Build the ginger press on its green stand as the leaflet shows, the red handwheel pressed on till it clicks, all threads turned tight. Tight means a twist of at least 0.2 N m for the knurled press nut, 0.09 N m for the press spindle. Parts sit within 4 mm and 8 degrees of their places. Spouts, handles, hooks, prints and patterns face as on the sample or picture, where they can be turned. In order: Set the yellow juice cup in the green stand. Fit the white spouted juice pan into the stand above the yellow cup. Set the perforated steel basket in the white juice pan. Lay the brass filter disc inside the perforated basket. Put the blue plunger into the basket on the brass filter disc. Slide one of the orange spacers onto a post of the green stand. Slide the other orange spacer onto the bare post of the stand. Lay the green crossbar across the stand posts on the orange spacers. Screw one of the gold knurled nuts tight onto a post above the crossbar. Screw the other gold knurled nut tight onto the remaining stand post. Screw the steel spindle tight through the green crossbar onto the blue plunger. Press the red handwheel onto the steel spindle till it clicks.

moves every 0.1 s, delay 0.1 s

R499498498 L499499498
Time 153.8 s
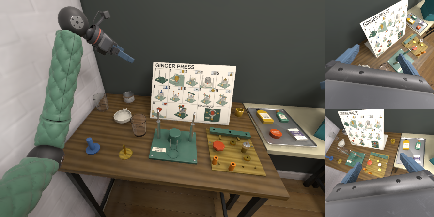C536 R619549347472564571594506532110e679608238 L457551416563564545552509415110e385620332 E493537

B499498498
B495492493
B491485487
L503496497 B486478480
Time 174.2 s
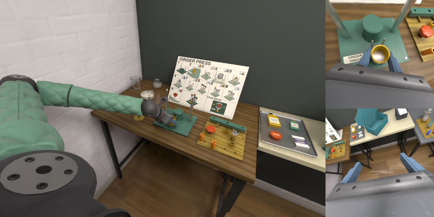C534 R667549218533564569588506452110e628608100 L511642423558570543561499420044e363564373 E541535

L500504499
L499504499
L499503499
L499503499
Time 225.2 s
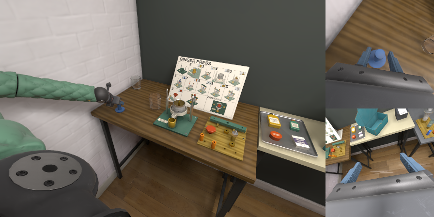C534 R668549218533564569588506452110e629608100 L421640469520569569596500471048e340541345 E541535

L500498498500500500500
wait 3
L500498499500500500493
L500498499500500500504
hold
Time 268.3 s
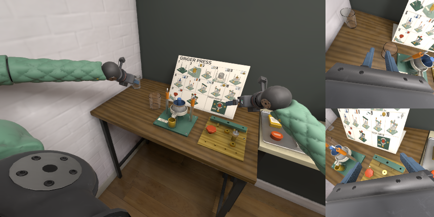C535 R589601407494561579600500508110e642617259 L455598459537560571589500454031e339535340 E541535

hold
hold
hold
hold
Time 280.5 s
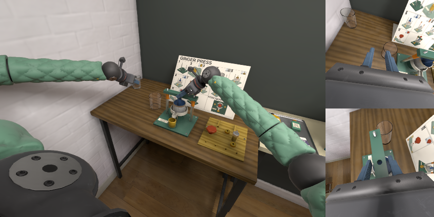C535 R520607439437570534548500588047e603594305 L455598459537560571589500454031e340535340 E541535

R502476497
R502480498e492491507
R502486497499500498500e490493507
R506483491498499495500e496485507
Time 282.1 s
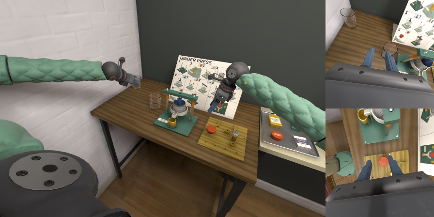C535 R562614406474596513543499590047e635582287 L455598459537560571589500454031e339535340 E541535

R540535496495498490500
R541536497495499489500
R539536497495499489500
R531533497496499491500
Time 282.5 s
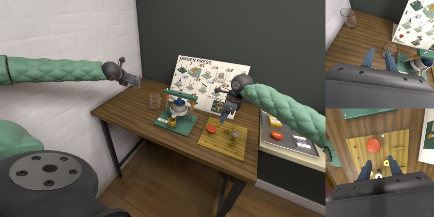C535 R579631405489599505540500592047e636582285 L455598459537560571589500454031e339535340 E541535

R522530497497499492500
R511523497498499494500
R504514498499499496500
R501507498
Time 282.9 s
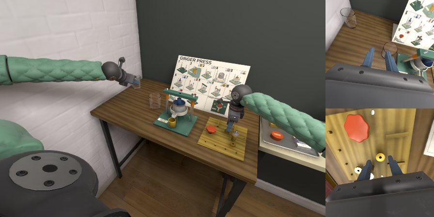C535 R587643405499600501539500592047e635584286 L455598459537560571589500454031e339535340 E541535

R501504499499500499500
hold
R500499499
hold
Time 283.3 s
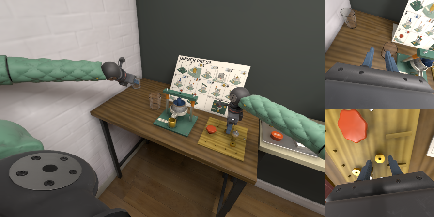C535 R588645405500600499539500592047e634584286 L455598459537560571589500454031e339535340 E541535

hold
R500502499501500500500
R499507499
R499508499
R500506499
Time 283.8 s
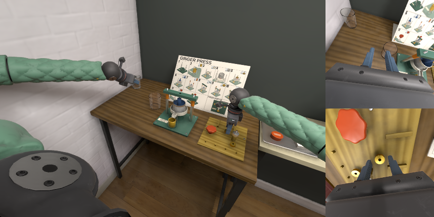C535 R587647405500600500539500592047e634586286 L455598459537560571589500454031e339535340 E541535

R500504499
R499502499
Re491508505
R500499498
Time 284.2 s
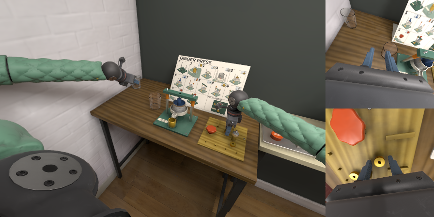C535 R587649405500600500539500592047e633587286 L455598459537560571589500454031e339535340 E541535

hold
hold
R500498499500500500474
hold
hold
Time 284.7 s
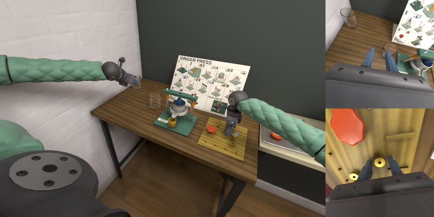C535 R587650405500600500539500592047e633588286 L455598459537560571589500454031e339535340 E541535

hold
hold
hold
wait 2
R500492498
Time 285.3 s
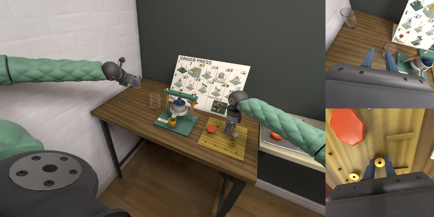C535 R587650405500600500539500592027e633588286 L455598459537560571589500454031e339535340 E541535

R500486498
R500486498
R500488498500499500500
R500482499500496500500
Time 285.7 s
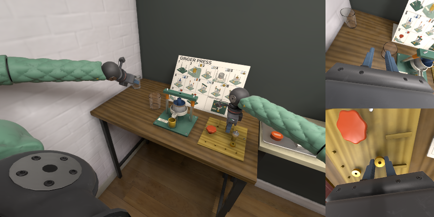C535 R587645405500600500538500592027e634585286 L455598459537560571589500454031e339535340 E541535

R500472499501493500500
R498460500501490500500
R493453502500487500500
R484453506499485500500
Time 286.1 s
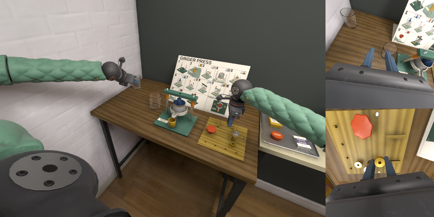C535 R586630406500600501524499597027e635577288 L455598459537560571589500454031e339535340 E541535

R474457511500485500500
R465463516500485500500
R462469517500485500500
R461472518500486500500
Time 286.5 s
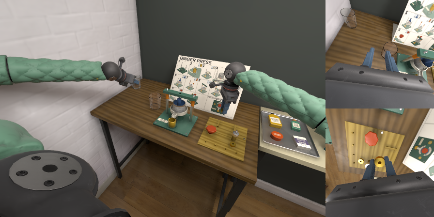C535 R573614412500600500502500600027e626568297 L455598459537560571589500454031e339535340 E541535

R459471518501486500500
R459472518501486500500
R460473518501486500500
R459473518500486500500
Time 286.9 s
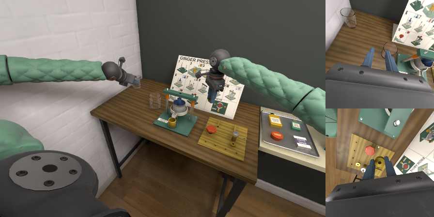C535 R555603421500600501480499598027e612560307 L455598459537560571589500454031e339535340 E541535

R460475517500486500500
R466481515501488500500
R475490510501490500500
R487499505500492500500
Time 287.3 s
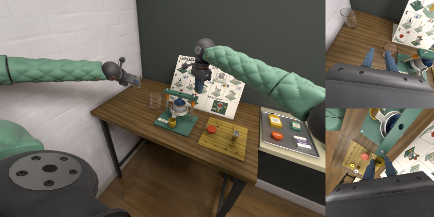C535 R541596428500600501463500593027e598554314 L455598458537560571589500454031e340535340 E541535

R495505501500495500500
R499506499
R500503498501497500500
R499500498500488500500
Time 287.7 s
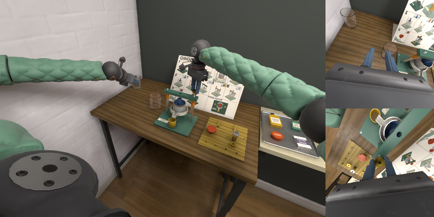C535 R539598429500600501457499590027e597555314 L456598458537560571589500454031e340535340 E541535

R499499498500477500500e486504506
R499498498500465500500
R500498498500455500500
R501498498500451500500
